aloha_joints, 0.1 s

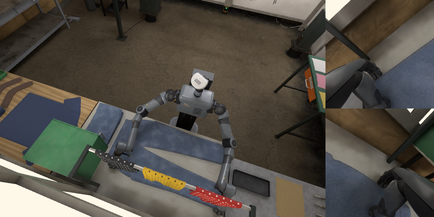R joints 45 55 -37 62 47 -57 35, 723 -486 837, 0 0 -100, 93 -37 0, 62, tips 17 7 124, 27 86 125, 6 86 124, -16 86 121. L joints 53 42 -33 52 52 -56 10, 769 381 837, -1 -1 -100, -100 0 1, 63, tips 17 -7 124, 27 -86 125, 6 -86 125, -16 -87 121. Torso joints 582. Base. Camera 918 -88 2290, -50 -12 -86, -30 95 5
[0.923, 0.731, -0.570, 0.905, 0.902, -0.983, 0.176, 0.65, 0.017, -0.007, 0.124, 0.027, -0.086, 0.125, 0.006, -0.086, 0.125, -0.016, -0.087, 0.121, 0.786, 0.961, -0.645, 1.081, 0.829, -0.986, 0.613, 0.65, 0.017, 0.007, 0.124, 0.027, 0.086, 0.125, 0.006, 0.086, 0.124, -0.016, 0.086, 0.121, 0.582, 0.000, 0.000, 0.000]

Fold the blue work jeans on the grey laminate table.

[0.928, 0.720, -0.575, 0.878, 0.904, -0.969, 0.164, 0.65, 0.017, -0.007, 0.123, 0.027, -0.086, 0.125, 0.006, -0.086, 0.125, -0.017, -0.087, 0.121, 0.790, 0.951, -0.650, 1.062, 0.826, -0.978, 0.609, 0.65, 0.017, 0.007, 0.124, 0.028, 0.086, 0.125, 0.006, 0.086, 0.124, -0.017, 0.086, 0.121, 0.582, 0.000, 0.000, 0.000]
